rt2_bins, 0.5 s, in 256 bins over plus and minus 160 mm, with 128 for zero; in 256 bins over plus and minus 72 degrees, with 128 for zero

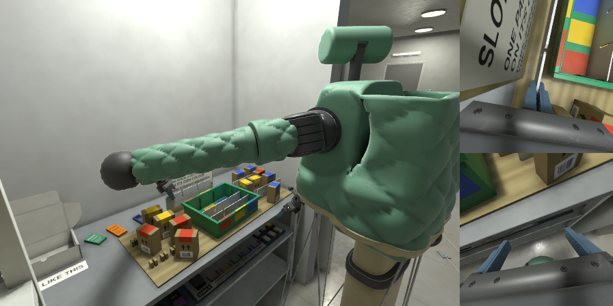R 382 -97 37, 57 0 -82, 0 -100 0, 110. L 760 435 149, 8 -37 -93, -98 -20 -1, 3. Base. Camera -340 812 769, 78 -55 -31, -58 -81 -1

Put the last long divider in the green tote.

0 128 128 128 128 128 128 0 96 92 177 128 128 128 255 128 128 128
